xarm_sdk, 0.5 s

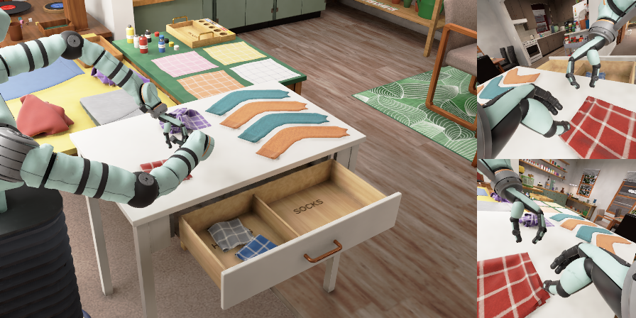R 615 -52 909, -23 44 -87, 87 49 2, 23, tips 13 22 104, 18 57 105, 4 57 105. L 612 54 916, -23 -44 -87, -87 49 -2, 23, tips 13 -22 105, 18 -57 105, 3 -57 105. Base. Camera -34 -1321 1853, 46 70 -55, 84 -54 2
right.set_servo_cartesian([614.6, -51.6, 909.0, 178.8, -29.7, 120.1])
right.set_gripper_position(239)
right.move_thumb(12.5, 21.6, 104.1)
right.move_index(17.7, 56.8, 105.1)
right.move_middle(3.9, 57.0, 105.2)
left.set_servo_cartesian([612.5, 54.0, 916.2, -178.6, -29.6, -120.4])
left.set_gripper_position(238)
left.move_thumb(12.7, -21.7, 104.7)
left.move_index(17.6, -56.8, 105.0)
left.move_middle(3.3, -56.9, 105.3)
base.move(0.0, 0.0, 0.0)

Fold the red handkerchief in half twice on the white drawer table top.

right.set_servo_cartesian([595.0, -41.1, 910.1, 170.9, -23.5, 122.8])
right.set_gripper_position(238)
right.move_thumb(12.5, 21.7, 104.1)
right.move_index(17.7, 56.7, 105.1)
right.move_middle(3.8, 57.7, 105.1)
left.set_servo_cartesian([601.9, 63.4, 925.6, -177.3, -23.3, -118.8])
left.set_gripper_position(236)
left.move_thumb(12.7, -21.8, 104.7)
left.move_middle(3.4, -57.6, 104.8)
base.move(0.0, -0.1, 0.0)
